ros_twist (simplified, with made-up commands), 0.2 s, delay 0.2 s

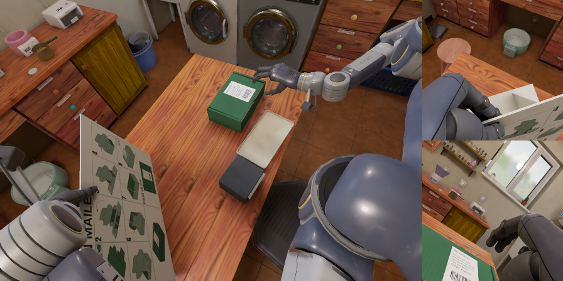R 426 -136 983, 64 9 -76, 76 11 65, 52, tips 15 13 125, 24 80 126, 6 81 125, -10 40 66, -21 39 59. L 470 473 1159, 37 -49 -79, -52 -82 26, 0, tips 15 -39 124, 22 -51 126, 4 -51 124, -12 -52 120, -27 -49 109. Base. Camera 171 362 1550, 39 -31 -87, -75 -65 -10

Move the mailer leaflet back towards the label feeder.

right_twist: {linear: {x: 0.000, y: 0.000, z: 0.000}, angular: {x: 0.00, y: 0.00, z: 0.00}}
right_gripper: {position: 0.052}
right_thumb: {thumb_x: 0.000, thumb_y: 0.000, thumb_z: 0.000}
right_index: {index_x: 0.000, index_y: 0.000, index_z: 0.000}
right_middle: {middle_x: 0.000, middle_y: 0.000, middle_z: 0.000}
right_ring: {ring_x: 0.000, ring_y: 0.000, ring_z: 0.000}
right_little: {little_x: 0.000, little_y: 0.000, little_z: 0.000}
left_twist: {linear: {x: -0.017, y: -0.064, z: 0.027}, angular: {x: -0.01, y: 0.00, z: -0.72}}
left_gripper: {position: 0.000}
left_thumb: {thumb_x: 0.000, thumb_y: 0.000, thumb_z: 0.000}
left_index: {index_x: 0.000, index_y: 0.000, index_z: 0.000}
left_middle: {middle_x: 0.000, middle_y: 0.000, middle_z: 0.000}
left_ring: {ring_x: -0.001, ring_y: -0.004, ring_z: 0.007}
left_little: {little_x: 0.000, little_y: 0.000, little_z: 0.000}
cmd_vel: {linear: {x: 0.000, y: 0.000}, angular: {z: 0.00}}
